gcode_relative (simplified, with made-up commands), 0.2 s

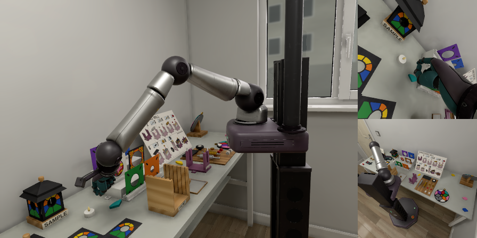R 592 268 78, -14 -28 -95, 86 -51 3, 0, tips 33 78 95, 29 110 122, 5 40 64, -10 37 59, -22 37 55. Base. Camera 186 975 485, 18 -97 -18, -98 -17 -6

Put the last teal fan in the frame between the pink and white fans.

G91 G1 X-5.0 Y-2.1 Z-5.1 A2.3 B-2.8 C-6.7 S0.0
